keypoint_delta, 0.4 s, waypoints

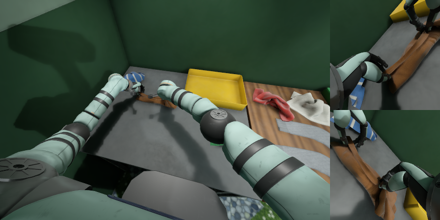R -26 556 491, -9 99 5, 3 -5 100, 0, tips 13 34 105, 17 44 106, 4 42 104. L -170 563 534, 11 99 1, -44 6 -89, 17, tips 9 -32 105, 17 -65 106, 3 -57 105. Base. Head 14 49. Camera 1382, -2 81 58, 100 2 0

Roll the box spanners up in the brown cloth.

R500500500500501488500499512t497498500i501513502m500515501 L500500500498500496502500504t500500500i500500500m500501500 B500500500 E499500
